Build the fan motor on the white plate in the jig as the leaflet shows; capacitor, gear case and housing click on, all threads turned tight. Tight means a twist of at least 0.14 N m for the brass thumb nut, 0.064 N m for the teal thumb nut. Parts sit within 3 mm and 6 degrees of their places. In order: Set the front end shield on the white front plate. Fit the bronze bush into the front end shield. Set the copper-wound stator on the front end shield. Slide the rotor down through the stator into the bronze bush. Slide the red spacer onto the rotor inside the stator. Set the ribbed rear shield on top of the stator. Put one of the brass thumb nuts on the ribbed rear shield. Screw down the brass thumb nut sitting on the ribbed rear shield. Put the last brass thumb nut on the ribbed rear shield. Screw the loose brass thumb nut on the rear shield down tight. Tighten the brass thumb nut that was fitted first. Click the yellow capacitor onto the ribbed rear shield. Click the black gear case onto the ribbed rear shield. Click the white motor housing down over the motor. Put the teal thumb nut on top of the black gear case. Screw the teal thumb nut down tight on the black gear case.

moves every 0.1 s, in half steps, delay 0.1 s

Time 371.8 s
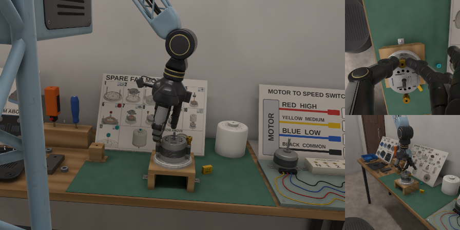C519 R498588462482598504519499598010t500482675i530595676m500515677r470603673e435433462

hold
R500500500500500500500
hold
hold
hold
R500500500
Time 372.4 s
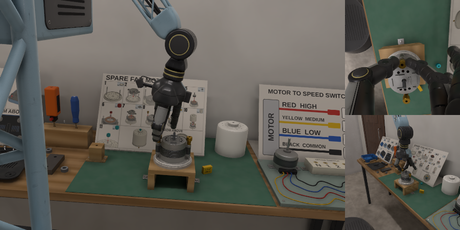C519 R498588462482598504519499598009t500482675i530595676m500515677r470603673e435433462

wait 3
Rt500519491m500470485r500503498
Rt500506498m500491497r500501499
Rt500499500m500500501r500501500
Rm500501500
hold
Rt500499500m500500499
Rt500497500i500504498m500503499r500502499
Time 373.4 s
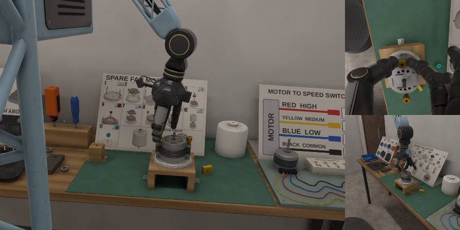C519 R498588462482598504519499598014t500480675i530595676m500517678r470603673e435433462

Rt500495500m500505500
Rm500505500r500502499
Rt500498500i500512494r500509494
Ri500515491r500512491
Ri500516490r500509494
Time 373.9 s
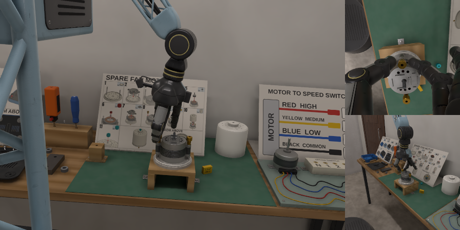C519 R498588462482598504519499598024t500475675i530604672m500522678r470609669e435434462

R502500499500496500500i500514490r500512490
R504498499500486500500i500510492r500510492
R507498500500474500500t500499500i500508494r500508493
R506498501500468500500i500505496r500504496
R503500500498466501500
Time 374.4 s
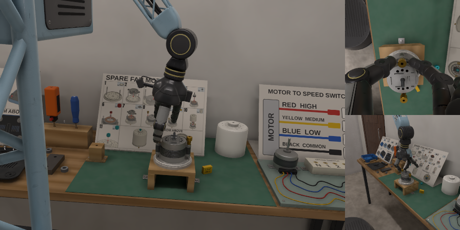C519 R499588462481598502506499600024t500475675i530623658m500523678r470623659e435434462

R500500500498466501500i500501499r500504496
R500500500500470500500r500503497
R500500500500482500500r500503497
Rr500503497
R500500500r500503497
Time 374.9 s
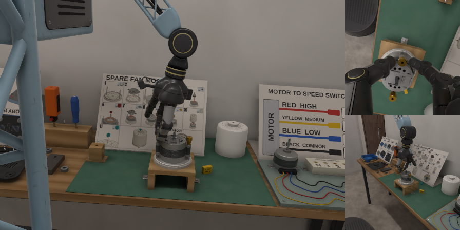C519 R499588462481598497482499598025t500475675i530624657m500523678r470619662e434435462

Rr500503497
Rr500503497
Rr500503497
Rr500505496
hold
R497500500r500505496
Rr500505496
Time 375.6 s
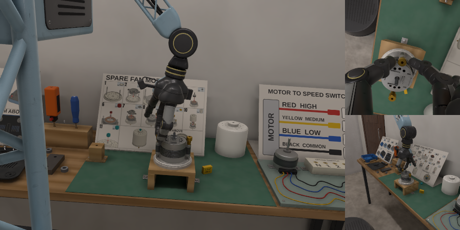C519 R499588462481598497483500598025t500475675i530624657m500523678r470620661e434435462

Rr500504496
hold
Rr500504496
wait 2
Rt500501500m500499500r500504497
Rt500504500m500496500
hold
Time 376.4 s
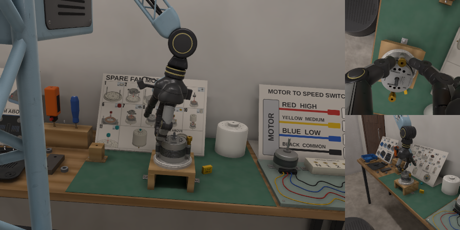C519 R499588462481598497483500598024t500475675i530624657m500522678r470623659e434435462

Rm500496500
Rt500504500m500496500
Rm500496500
Rt500499500m500496500
Rt500505498i500499501m500491496r500499501
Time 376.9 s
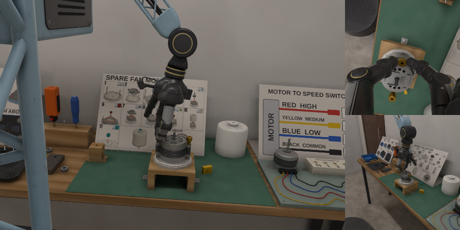C519 R499588462481598497483500598014t500479675i530624657m500517678r470625657e434435462

Rt500516494i500494505m500475488r500494505
Rt500527488i500493506m500462478r500493506
Rt500528486i500492506m500460476r500492506
Rt500528486i500492506m500459476r500492506
R500500500500502500500i500492506r500492506
R500498500500514500500i500492505r500492505
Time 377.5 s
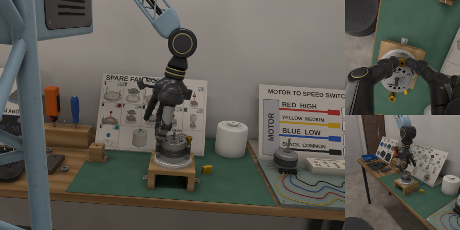C519 R499588462481598497483500599010t500481675i530613666m500515677r470613666e434435462

R500498500500526500500i500492505r500492505
R500500500500532500500i500492505r500492505
R500498500499530498500i500492505r500492505
R500498500499520498500i500492505r500492505
hold
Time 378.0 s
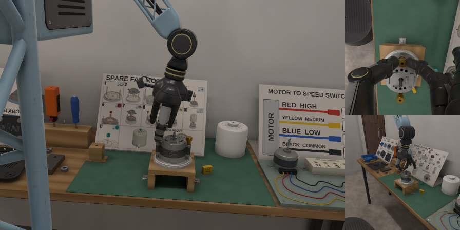C519 R498588462481598501506500600010t500481675i530601674m500515677r470601674e435434462

hold
hold
hold
R504500499500510500500
R503500498502522499500
R503498498502526499500
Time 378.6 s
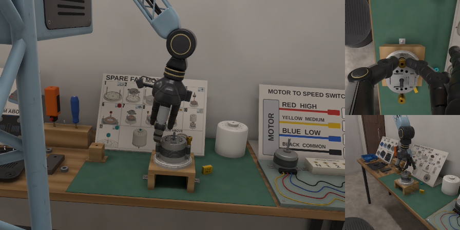C519 R498588462481598502511500599010t500482675i530598676m500515677r470598676e435433462

R503498498500524500500e500500500
R504500499500516500500
hold
hold
hold
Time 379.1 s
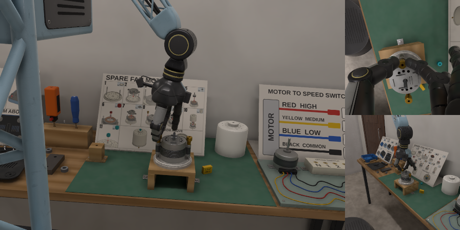C519 R498588462482598506525499597009t500482674i530598676m500515677r470598676e435433461

hold
R500500500500500500500
hold
hold
hold
R500500500500500500500
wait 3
Rt500519492m500471485r500500499
Rt500506498m500491497r500500499
Rt500499500m500500501r500501500
Rm500501500r500501500
Rt500499499
Rm500500499
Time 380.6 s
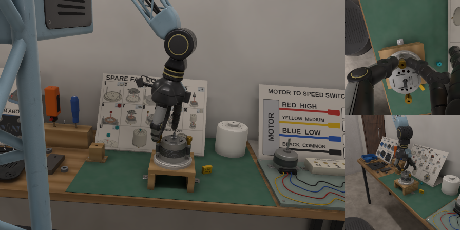C519 R498588462482598506525499597014t500480675i530598676m500517678r470598675e435433461

Rt500497499m500502499
Rt500497500m500503499
Rt500497500
Rt500499501i500506497m500503501r500506497
Rt500499501i500515491m500503501r500515491
Rt500499501i500519487r500520487
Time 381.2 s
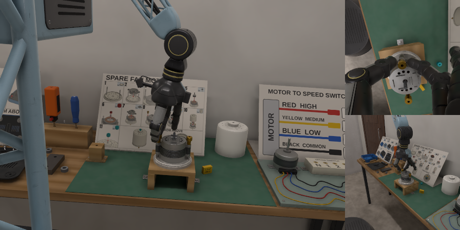C519 R498588462482598506525499597021t500477675i530604673m500521677r470604672e435433461

R502500499500498500500t500499501i500517488m500502501r500517488
R504498499499484498500t500499501i500513490r500510492
R507498500497470500500i500508493r500507494
R506498501498464501500
R504500499500462500500i500503498
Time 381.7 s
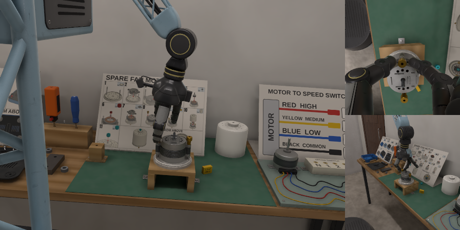C519 R499588462481598502507500600024t500475676i530623658m500523678r470622660e435434462

R502500499500462500500r500503497
R500500500500466500500
R501500502500478500500
Rr500503497
hold
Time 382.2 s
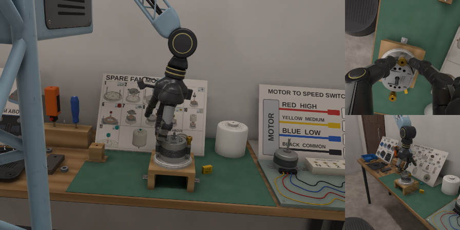C519 R499588462481598497483499599024t500475676i530625657m500523678r470622659e434435462

hold
R497500500
R497500500
R497500500
hold
hold
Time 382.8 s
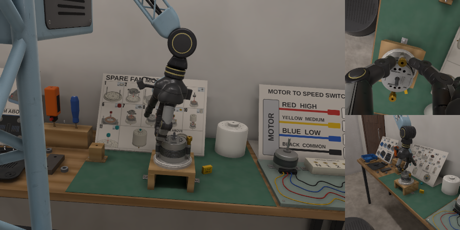C519 R499588462482598497483499599024t500475676i530625657m500523678r470622659e434435462

hold
Rt500504500m500496500r500503497
Rt500505500m500494500
Rt500505500
Rt500505500m500494500r500503497
Rt500501500m500498500
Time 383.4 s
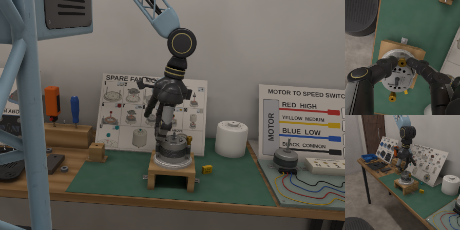C519 R499588462482598497483499599015t500480676i530625657m500518679r470621660e434435462

Rt500511496i500497503m500483493r500501499
Rt500521490i500493506m500468483r500498501
Rt500529484i500493506m500457473r500495504
Rt500528485i500492506m500458474r500493505
Rt500528486i500492506r500495504
R500498500500508500500i500492506r500497502
